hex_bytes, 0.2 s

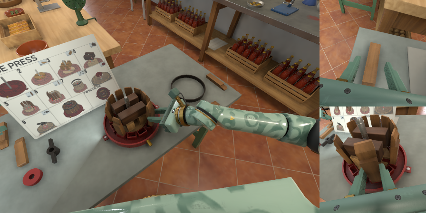R -24 473 294, -76 55 34, 41 0 91, 29. L -678 546 256, -41 71 57, 82 0 58, 54. Base. Camera 592, 0 82 58, 100 0 0

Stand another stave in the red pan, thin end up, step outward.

8207EC8287FA8247F5FFE7DD80881E80080080082D800800800
